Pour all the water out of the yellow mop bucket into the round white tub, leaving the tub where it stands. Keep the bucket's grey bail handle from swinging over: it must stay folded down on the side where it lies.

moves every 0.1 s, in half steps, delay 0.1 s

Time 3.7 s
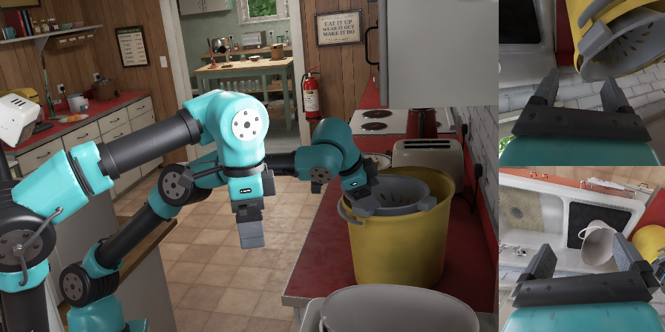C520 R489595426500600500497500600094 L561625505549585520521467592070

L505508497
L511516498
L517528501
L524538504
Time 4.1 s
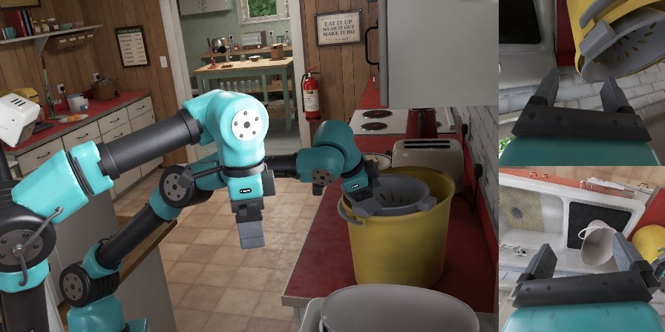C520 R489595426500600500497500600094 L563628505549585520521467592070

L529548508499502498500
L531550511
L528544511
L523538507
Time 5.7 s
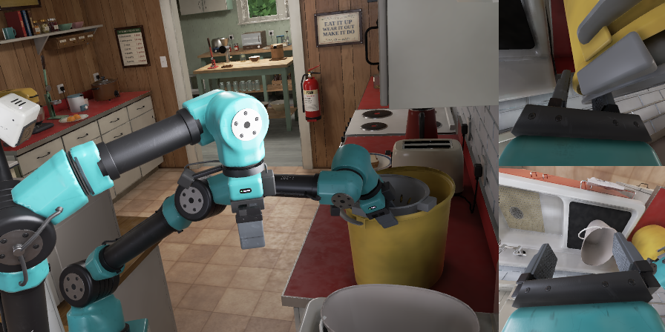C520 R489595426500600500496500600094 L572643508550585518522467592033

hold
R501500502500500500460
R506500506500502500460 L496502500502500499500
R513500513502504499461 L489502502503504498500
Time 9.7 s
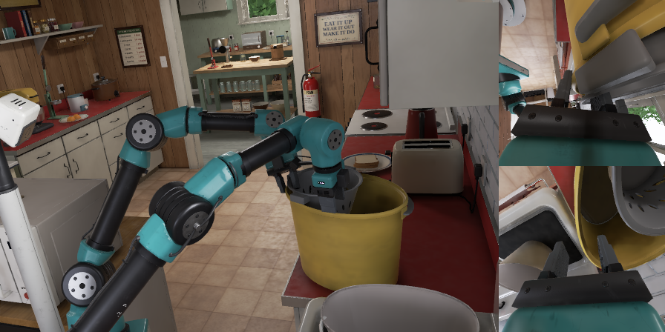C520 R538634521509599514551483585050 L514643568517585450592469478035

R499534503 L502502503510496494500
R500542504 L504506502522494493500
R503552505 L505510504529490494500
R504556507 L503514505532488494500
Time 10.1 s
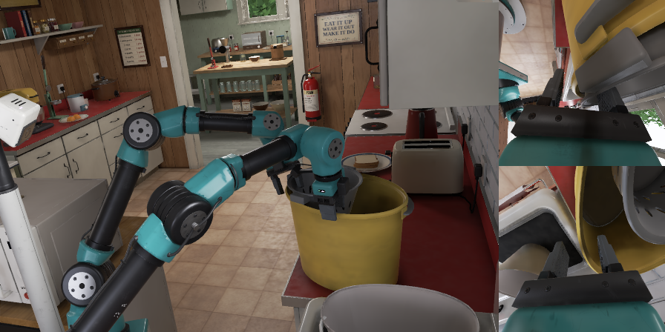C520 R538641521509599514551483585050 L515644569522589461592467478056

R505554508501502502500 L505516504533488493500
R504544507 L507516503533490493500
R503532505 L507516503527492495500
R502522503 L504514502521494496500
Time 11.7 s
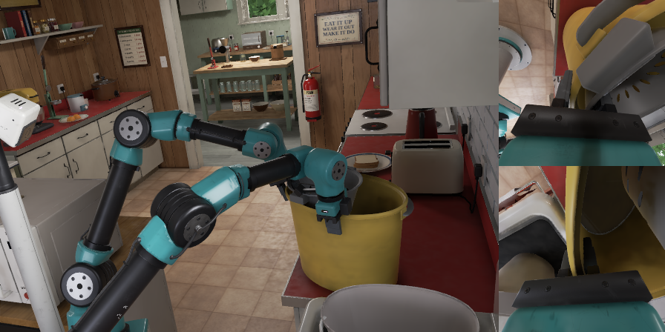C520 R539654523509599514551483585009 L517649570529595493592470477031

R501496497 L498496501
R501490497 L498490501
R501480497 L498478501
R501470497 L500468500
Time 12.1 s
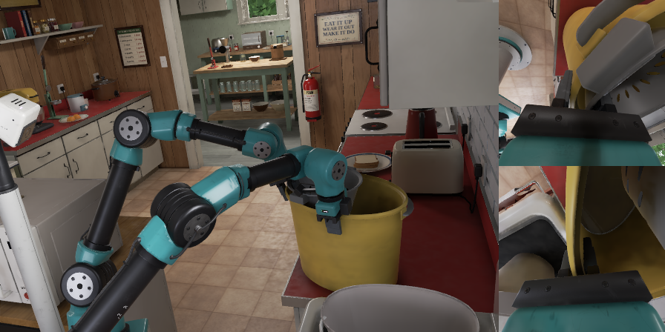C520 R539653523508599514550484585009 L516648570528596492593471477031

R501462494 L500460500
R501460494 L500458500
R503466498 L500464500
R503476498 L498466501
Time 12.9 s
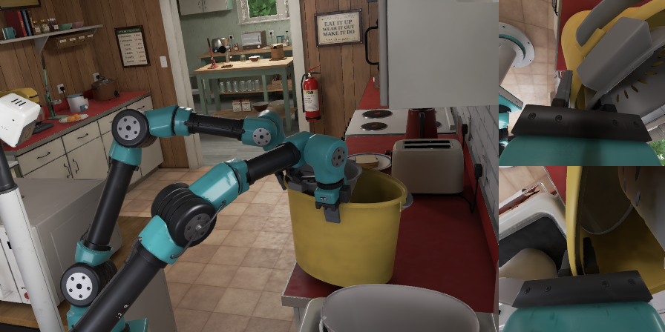C520 R538645523506599514551484585009 L516640569527596493594473478032

R503494498 L501488502
R502490496 L500482500500502493500
R500486493501504494500 L501476497
R499480487504508495500 L503466493503506493500
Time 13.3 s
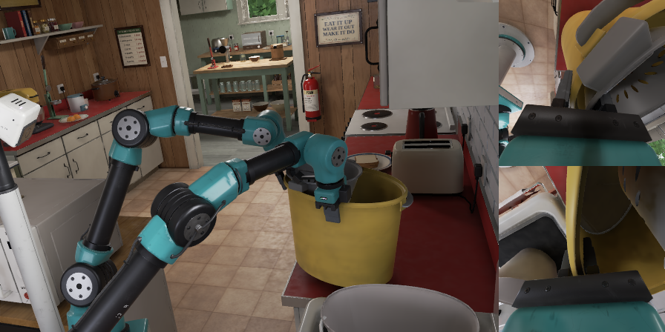C520 R538644522506599515551484584009 L516639569526596494594473477032

R494474480507510496500 L505454490506510494500
R493472474511514495500 L510446482510514494500
R490472469514518496500 L514440477513518494500
R490474466517520497500 L518440472516520495500
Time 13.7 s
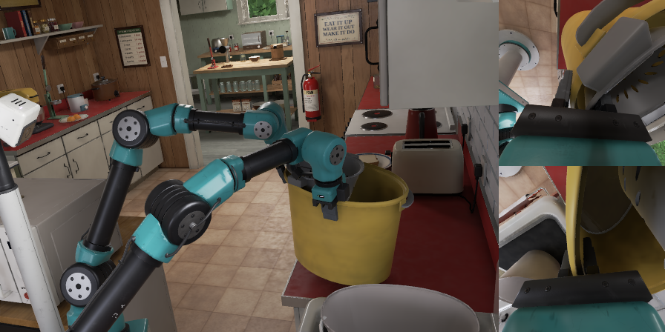C520 R536640518507598521558479579009 L518631566525597499592476468032

R489476464518522498500 L520440471516520495500
R493482467519522497500 L520442468517520494500
R497484469521520496500 L521444470519520493500
R497486469521520496500 L521446466519520493500
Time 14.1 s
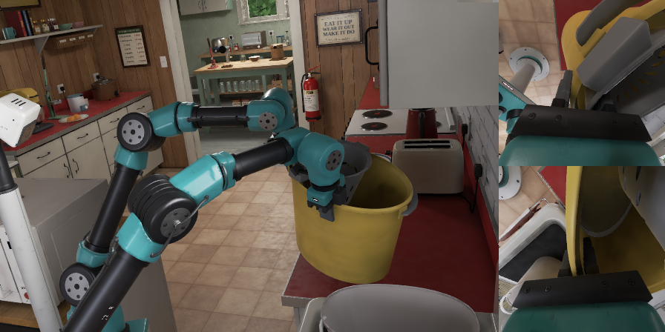C520 R534637512509594534568469566009 L522620559523597510587484453031

R497488469521520496500 L521448466519520493500
R500490469524520497500 L520450461519520493500
R500490467523520495500 L520450457521520492500
R500490467523518495500 L516450454521518492500
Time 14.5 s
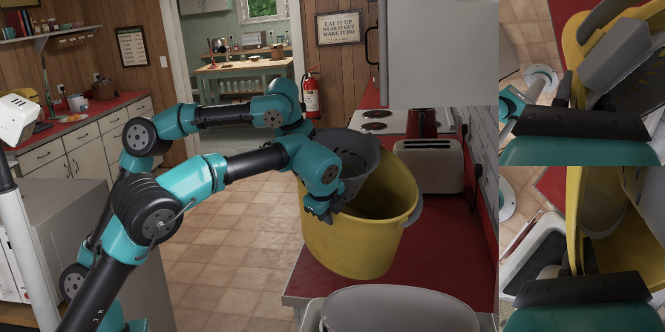C520 R533635506514587548575459551009 L527610551526594523580493440031

R498490463525518494500 L511450450521518492500
R499492461525516494500 L509454443521516492500
R495492458526516493500 L501452438522516491500
R496496453528514492500 L499456430524516490500
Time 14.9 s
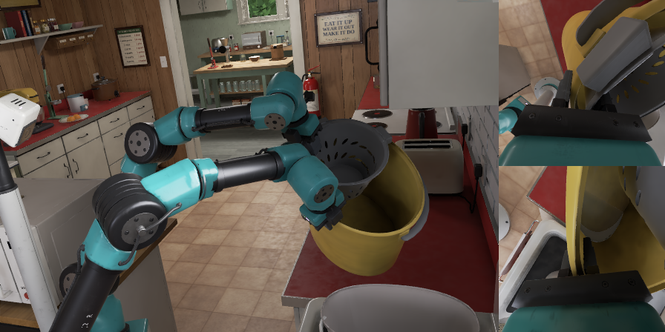C520 R532635498523575563579448533009 L530601537532587539573504431031

R494496449526514493500 L495458428522514491500
R494500449526514493500 L493464424522514491500
R494500452527512490500 L491468425522514491500
R494500452528512492500 L487468423524512490500
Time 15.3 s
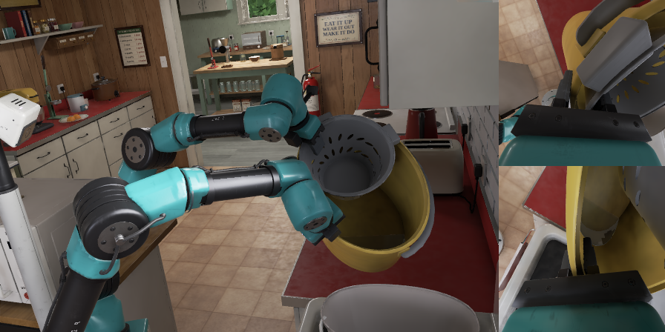C520 R530635489531560573578440516009 L529594521539576551568514428031

R495502454526510493500 L486472426522510491500
R494500461525508491500 L482474433522510491500
R496502467525508491500 L483476440520508490500
R497498473524506492500 L483476447520506490500
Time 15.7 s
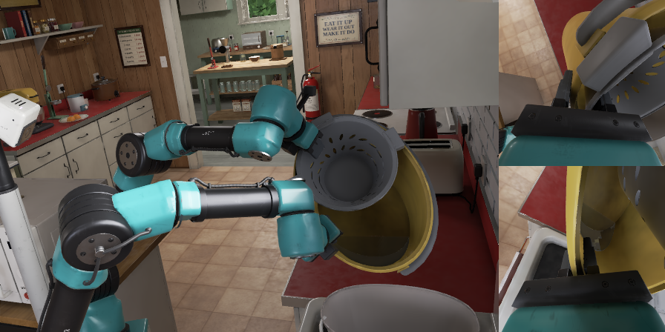C520 R528636481537546581576435502009 L526591506545565561565523428031

R498498475521506492500 L484478451518504491500
R496498479519506493500 L485482457516504492500
R498498482517504494500 L485482462515504493500
R500496486517504494500 L486482466515502493500
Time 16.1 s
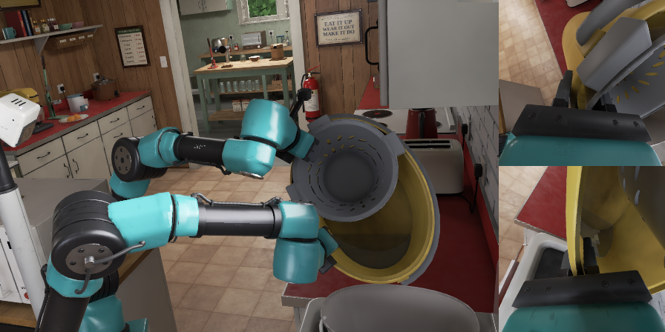C520 R527637477539534585573432493009 L524588496549555568565529430031

R500496488517504494500 L486484471515502493500
R501496490516504495500 L488484474513502494500
R502494492513504494500 L489484479511502495500
R502492492513504494500 L490484480510502494500
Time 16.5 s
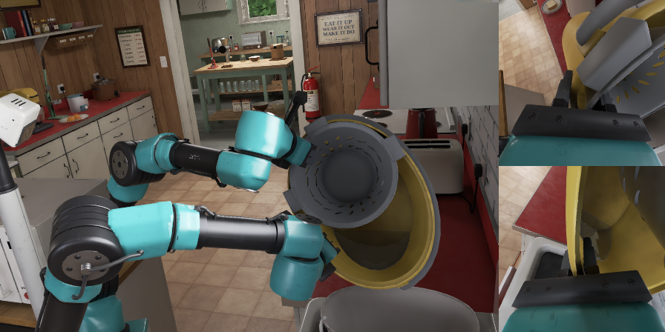C520 R526637475541526588571431487009 L522587490551548572565533432031

R503492493513502494500 L488486481510502494500
R504494495513502494500 L490486485511500495500
R502494496512502497500 L491488486510500496500
R503494493511502495500 L491488486510502496500
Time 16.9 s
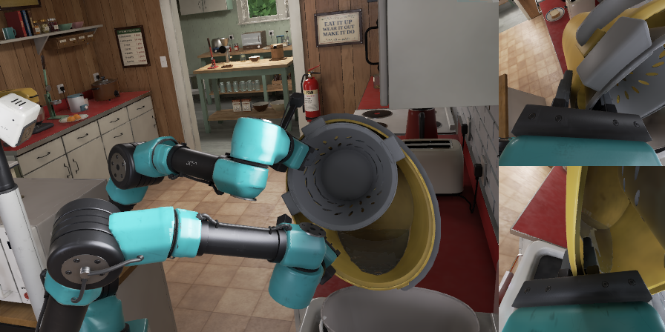C520 R526636475541520589570431484009 L521586487552543574566535433031

R501494494511502495500 L490488485510502496500
R501494494512502497500 L490488485510500496500
R502492496513502494500 L491488486510500496500
R504492495513504494500 L491488486508502495500
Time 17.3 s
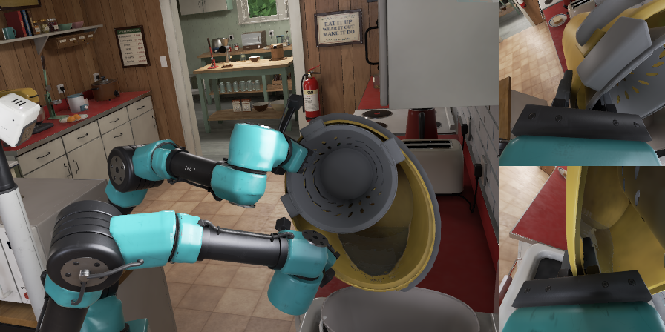C520 R526636474541516590569431480009 L520585483552539576566537435031

R504492495513502494500 L490488485510502496500
R503494493511502495500 L490490485510500496500
R501494494512502497500 L491490486510500496500
R501492494514502496500 L490490485510500496500
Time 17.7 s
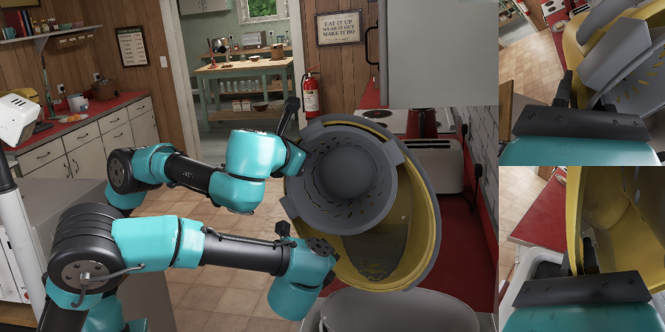C520 R526635473542511590568430477009 L519584480553534577567539437031

R502492496514502496500 L490490485511500495500
R502492496513502494500 L491490486510500496500
R501494494511502495500 L491492486510500496500
R503494493511502495500 L490492485510500496500
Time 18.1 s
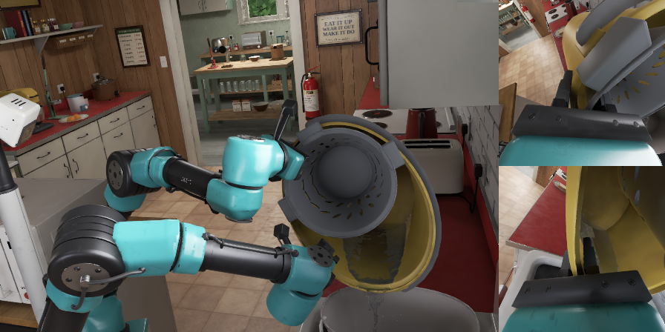C520 R525635472542505591567431473009 L518583477554529579567541439031

R501492494513502494500 L491490486510500496500
R502492496514502496500 L491490486510500496500
R502492496513502494500 L490492485511498495500
R503492493513502494500 L490492485510498496500
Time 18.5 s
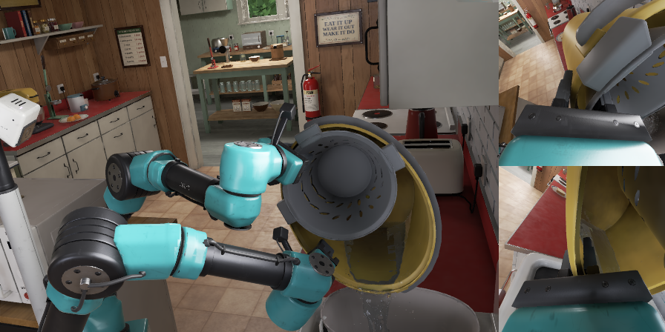C520 R525634472542500591565431469009 L517583474555525580568543440031

R503492493511502495500 L490492485510500496500
R501492494512502497500 L491492486510500496500
R501494494512502497500 L493494485510498496500
R501492494514500496500 L491494486510498496500
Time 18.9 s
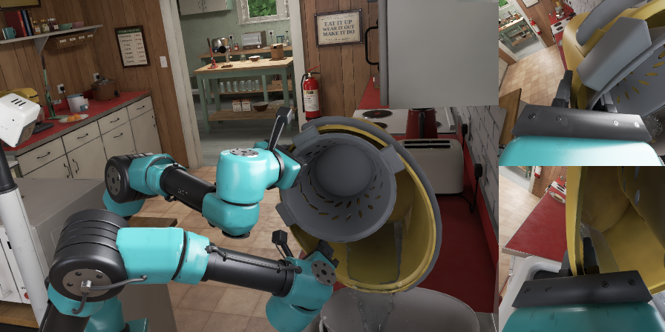C520 R525634471542494590564432465009 L515582470555519581568545443031

R501492494513502494500 L491494486510498496500
R501492494512502497500 L491494486510498496500
R501490494514502496500 L491494486510498496500
R501492494 L494494490510498496500
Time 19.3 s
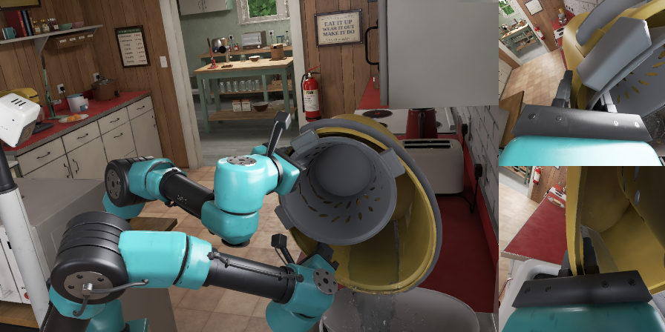C520 R525633470542489590563432462009 L514582466556514582569547445031

R501494494510502496500 L496496493
L495496496505498497500
hold
hold
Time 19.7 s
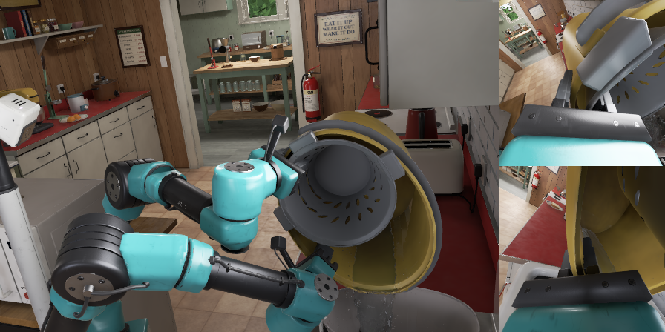C520 R524633469542487590562433461009 L514581465556512582570547446031

hold
hold
hold
hold
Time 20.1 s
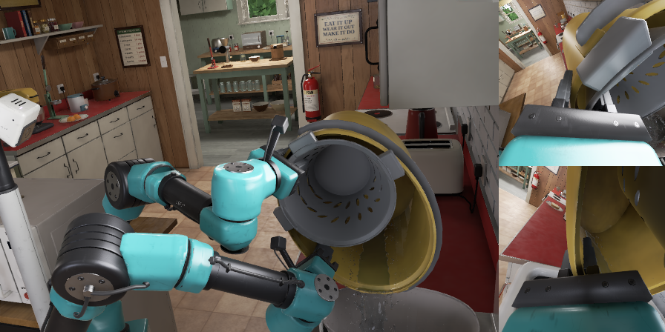C520 R524633469542487590562433461009 L514581465556512582570547446031

hold
hold
hold
hold
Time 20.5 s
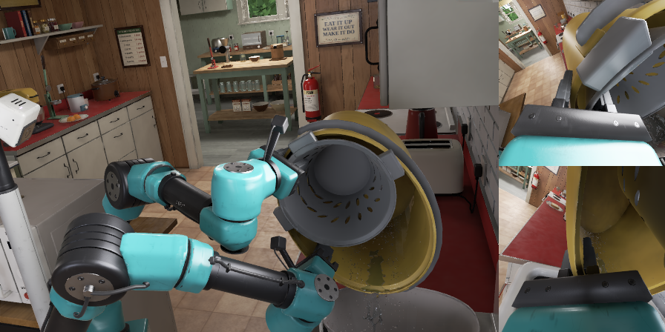C520 R524633469542487590562433461009 L514581465556512582570547446031

hold
hold
hold
hold
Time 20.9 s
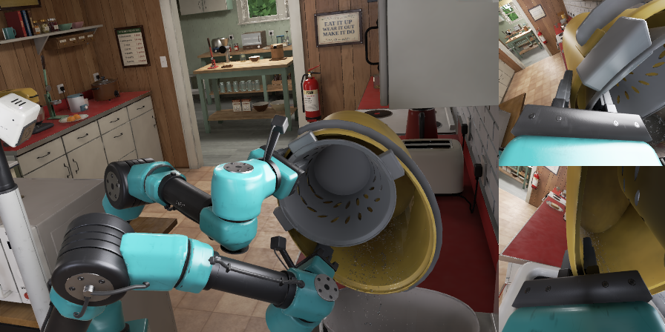C520 R524633469542487590562432461009 L514581465556512582570547446031

hold
hold
hold
hold
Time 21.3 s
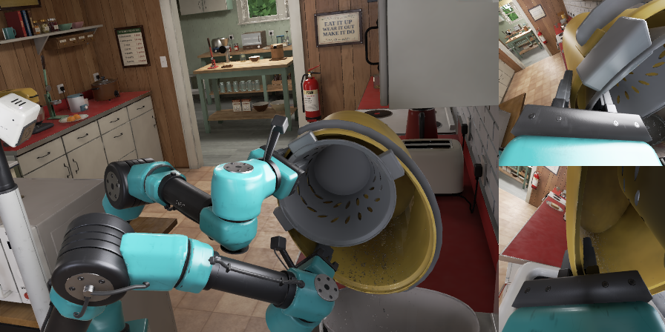C520 R524633469542487590562432461009 L514581465556512582570547446031

hold
hold
hold
hold
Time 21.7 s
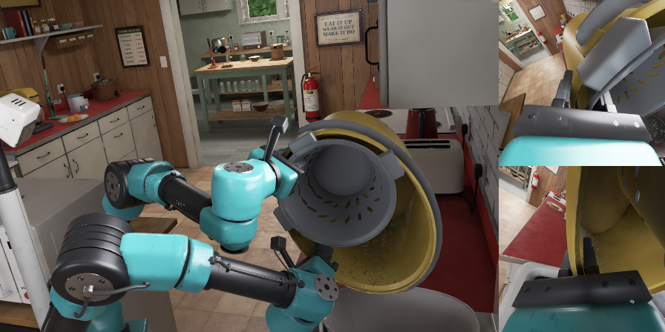C520 R524633469542487590562432461009 L514581465556512582570547446031

hold
hold
hold
hold
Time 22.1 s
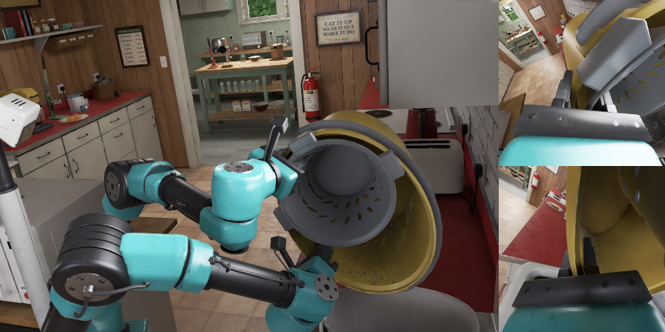C520 R524633469542487590562432461009 L514581465556512582570547446031

hold
hold
hold
hold
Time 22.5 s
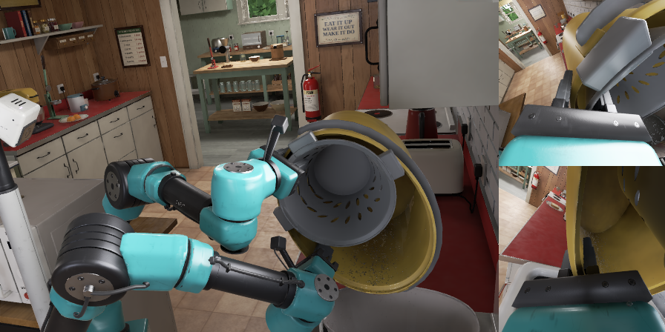C520 R524633469542487590562432461009 L514581465556512582570547446031

hold
hold
hold
hold
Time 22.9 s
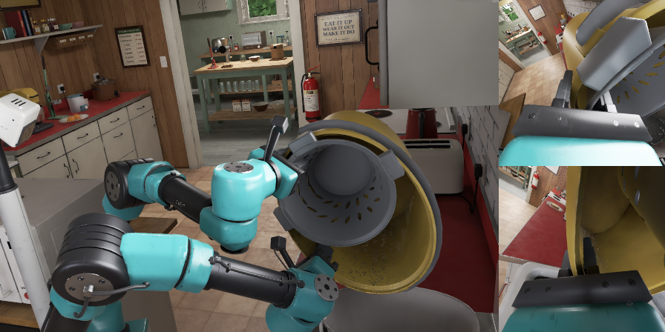C520 R524633469542487590562432461009 L514581465556512582570547446031

hold
hold
hold
hold
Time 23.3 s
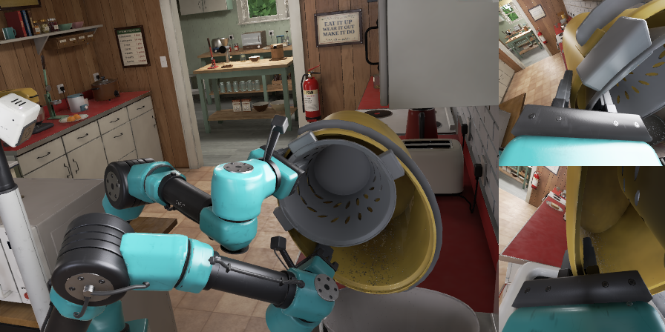C520 R524633469542487590562432461009 L514581465556512582570547446031

hold
hold
hold
hold
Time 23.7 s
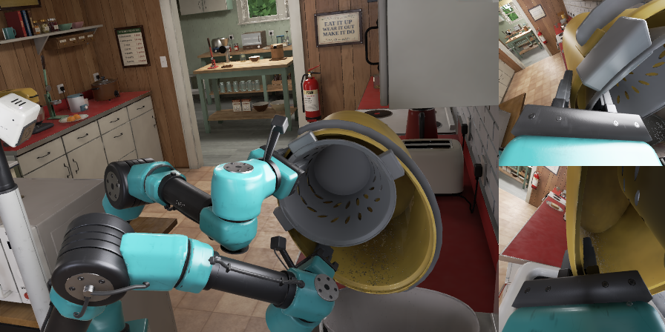C520 R524633469542487590562432461009 L514581465556512582570547446031

hold
hold
hold
hold
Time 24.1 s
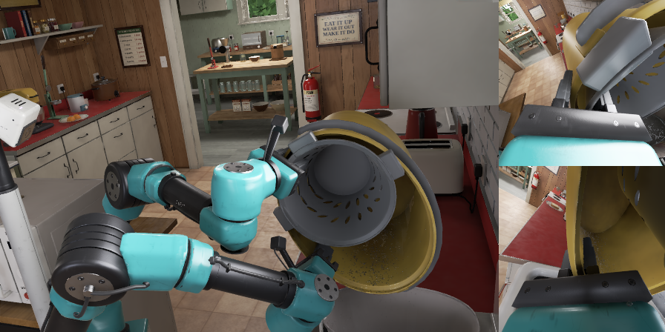C520 R524633469542487590562432461009 L514581465556512582570547446031

hold
hold
hold
hold
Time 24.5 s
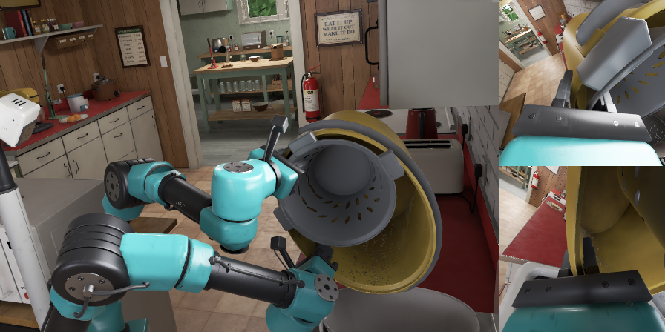C520 R524633469542487590562432461009 L514581465556512582570547446031

hold
hold
hold
hold
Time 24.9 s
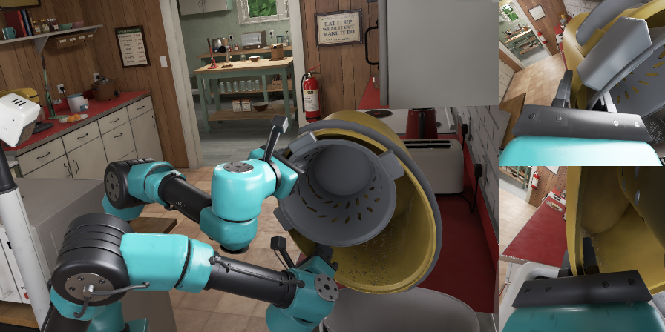C520 R524633469542487590562432461009 L514581465556512582570547446031

hold
R503496501503500501500 L500498512500498500500
R504498502498500501500 L504498521496498500500
R506502506492502503500 L510500534489498505500
